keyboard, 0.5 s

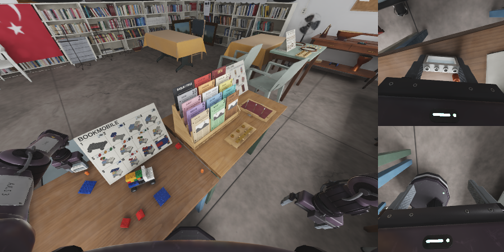R 450 613 102, 0 100 0, 77 0 -63, 110. L -638 698 335, 0 100 0, 93 0 38, 63. Base. Head 0 46. Camera 718, 0 72 70, 100 0 0

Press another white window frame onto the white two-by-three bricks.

L> a1 r18 x10
